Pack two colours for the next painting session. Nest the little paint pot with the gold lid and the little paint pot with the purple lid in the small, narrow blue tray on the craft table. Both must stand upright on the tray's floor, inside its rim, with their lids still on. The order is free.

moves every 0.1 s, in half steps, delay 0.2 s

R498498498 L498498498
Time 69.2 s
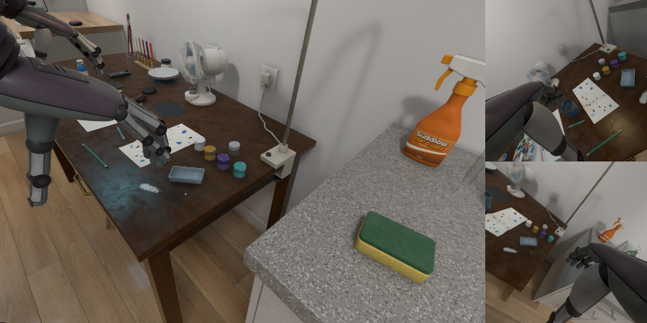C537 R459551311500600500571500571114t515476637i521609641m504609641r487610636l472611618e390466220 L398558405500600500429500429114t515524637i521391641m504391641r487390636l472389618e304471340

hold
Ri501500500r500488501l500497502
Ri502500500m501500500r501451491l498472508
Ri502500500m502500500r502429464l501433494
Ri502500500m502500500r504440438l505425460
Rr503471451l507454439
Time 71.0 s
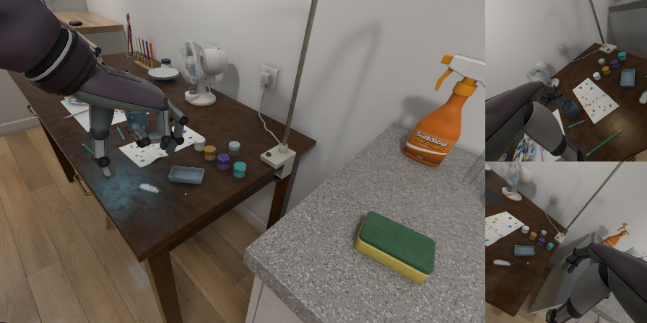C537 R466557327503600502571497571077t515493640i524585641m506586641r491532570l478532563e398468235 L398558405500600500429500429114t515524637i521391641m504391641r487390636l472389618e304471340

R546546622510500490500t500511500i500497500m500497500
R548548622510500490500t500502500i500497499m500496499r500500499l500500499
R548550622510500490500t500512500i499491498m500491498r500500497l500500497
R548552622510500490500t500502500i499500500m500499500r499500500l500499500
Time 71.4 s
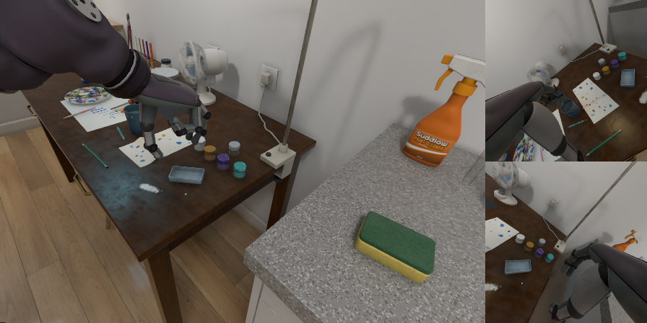C537 R475566351507600507570490570055t515506640i524576641m506577641r491532570l478532563e404475254 L397558405500600500429500429114t515524637i521391641m504391641r487390636l472389618e304471339

R546554620510500492500i500501501m500500501r500500501l500500501
R546558620508500492500i501505501m500504501
R546562618
R546570614504500496500
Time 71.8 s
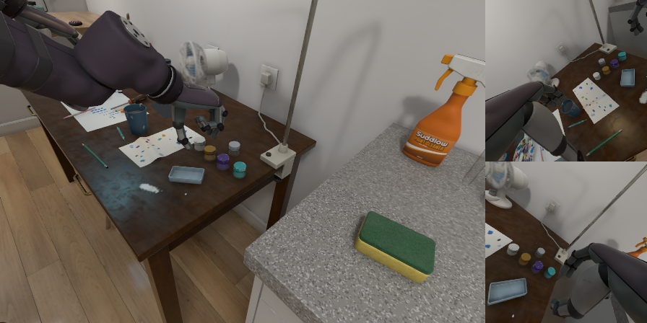C537 R483575371511599511570484570050t515509640i523574641m506574640r491532570l478532562e408486273 L397558405500600500429500429114t515524637i521391641m504391641r487390636l472389618e304471339

R546578610
R540584597
R533588579
R524580551
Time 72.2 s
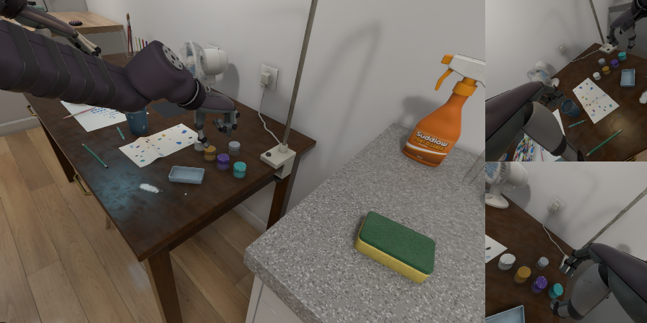C537 R490586391513598513569482570052t515508640i524575641m506575640r491532570l478532563e415507287 L397558405500600500429500429114t515524637i521391641m504391641r487390636l472389618e304470339

R517566527 L498498498
R508542510
R504522502
hold
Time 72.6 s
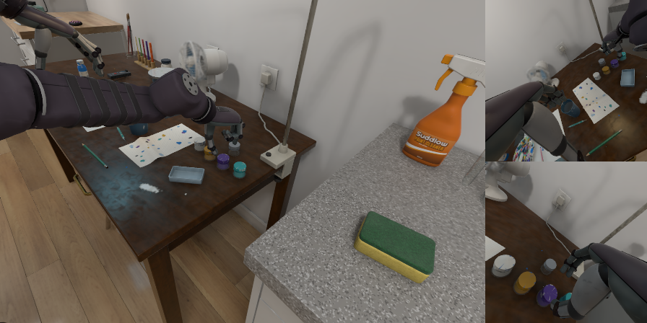C537 R494598399513598513569482570052t515508640i524576641m506575640r491532570l478532563e418530296 L397558405500600500429500429114t515524637i521391641m504391641r487390636l472389618e304470339

L500498498
hold
hold
hold
hold
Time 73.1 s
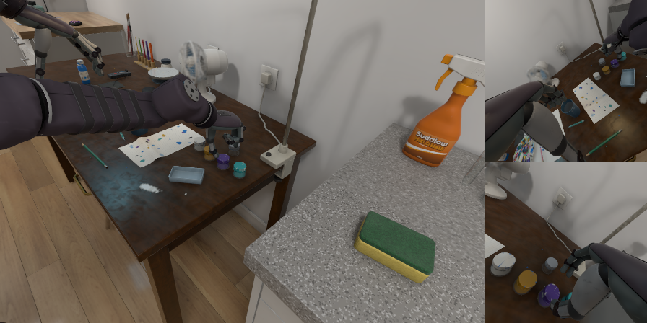C537 R495601400514598513569481570052t515508640i524576641m506575640r491532570l478532563e418533297 L397558405500600500429500429114t515524637i521391641m504391641r487390636l472389618e304471339

hold
R498496494
R496494494
R496494494
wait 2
R498500496
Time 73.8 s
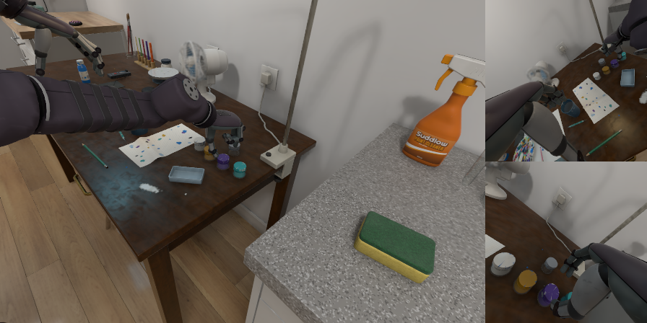C537 R494601399514598513569481570052t515508640i524576641m506575640r491532570l478532563e418532297 L397558405500600500429500429114t515524637i521391641m504391641r487390636l472389618e304471339

R498508496
R496518496
R496530496
R496538496
R498536496502502500500
